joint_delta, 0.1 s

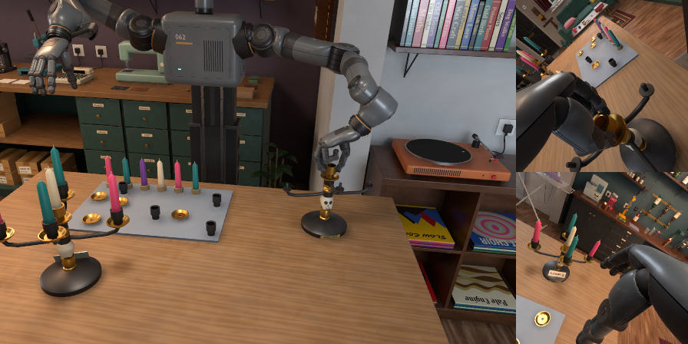R joints 49 118 -47 139 73 -41 66, 523 -300 1254, 15 13 -98, 99 -8 14, 96, tips 17 -13 122, 29 106 123, 6 107 125, -18 107 121. L joints 30 80 -29 78 122 -87 -90, 502 462 1063, 1 -1 -100, -3 100 -1, 23, tips 17 -24 123, 25 -64 124, 6 -64 125, -13 -42 57. Torso joints 796. Camera 1569 349 1557, -89 -8 -44, -11 99 3

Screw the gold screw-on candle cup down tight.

R500499500500500500500500 L504498499495497496502485t500487497i499509498m500510496r500499500
